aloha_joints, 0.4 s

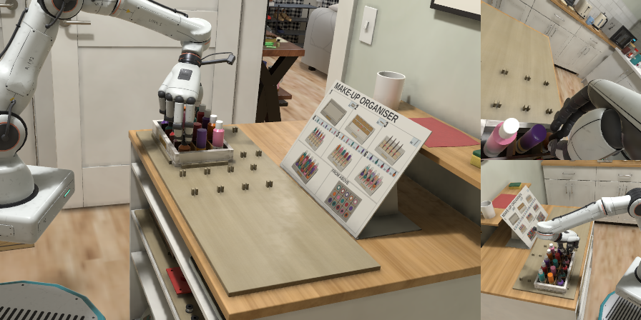R joints -40 21 90 -68 122 95, 494 220 98, -2 -4 -100, -7 -100 4, 14, tips 22 50 177, 34 84 178, 9 87 178, -14 60 80, -31 60 72. Torso joints 361. Camera 702 -1221 668, -3 92 -40, 99 7 8
[-0.705, 0.370, 1.571, -1.193, 2.125, 1.666, 0.10, 0.022, 0.050, 0.177, 0.034, 0.084, 0.178, 0.009, 0.087, 0.178, -0.014, 0.060, 0.080, -0.031, 0.060, 0.072, 0.361]

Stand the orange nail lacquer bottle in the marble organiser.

[-0.742, 0.287, 1.497, -1.344, 2.267, 1.409, 0.17, 0.022, 0.044, 0.177, 0.034, 0.089, 0.178, 0.009, 0.088, 0.178, -0.014, 0.057, 0.091, -0.030, 0.056, 0.081, 0.361]
